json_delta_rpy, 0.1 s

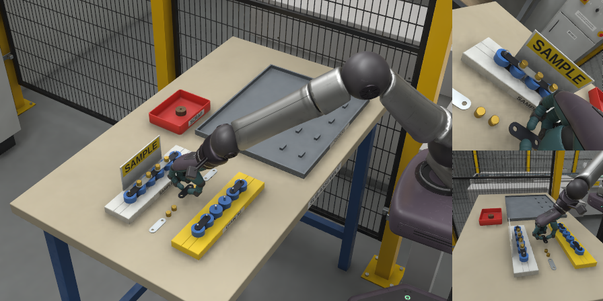R 633 293 25, 0 0 -100, 100 -9 0, 5, tips 18 32 106, 18 61 107, 6 43 67, -10 40 59, -21 40 53. Camera -27 1287 1125, 37 -68 -63, -88 -48 0

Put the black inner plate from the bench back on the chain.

{"arm": {"position": {"x": -17.3, "y": -1.5, "z": 9.3}, "rotation": {"roll": 0.0, "pitch": 0.0, "yaw": 0.2}, "grip": 0.00}}
